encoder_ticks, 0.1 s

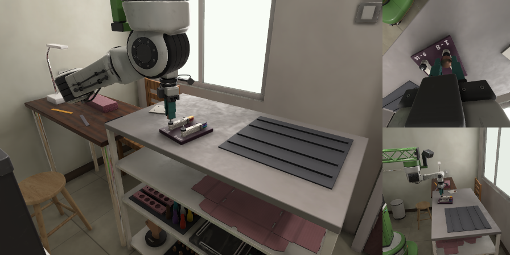R joints -103 69 90 121 -71 -101 -169, 595 226 932, 0 1 -100, 47 88 1, 27. Torso joints 438. Base. Camera -81 -412 1321, 71 56 -44, 61 -79 -1
881,2829,3067,3425,1237,897,129,27,438,0,0,2048

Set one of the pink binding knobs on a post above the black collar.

880,2827,3069,3424,1239,898,131,20,438,0,0,2048
